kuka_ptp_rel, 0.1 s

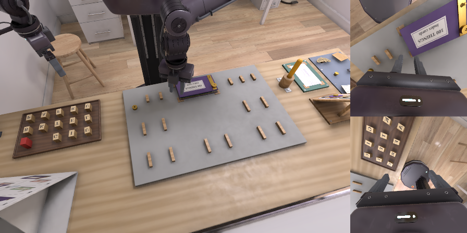R joints 149 66 -141 133 -80 19 -161, 350 -285 184, 0 0 -100, -76 -65 0, 110. L joints 102 38 -113 119 -72 0 -29, 390 133 71, 0 0 -100, 32 95 0, 30. Torso joints 700. Base. Camera 871 122 629, -54 0 -84, 3 100 -2

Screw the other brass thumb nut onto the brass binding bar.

R: PTP_REL {A1 0.05, A2 0.00, A3 0.03, A4 0.03, A5 -0.04, A6 0.06, A7 0.03}
L: PTP_REL {A1 -0.38, A2 -5.21, A3 0.81, A4 -3.50, A5 0.06, A6 1.25, A7 13.16}
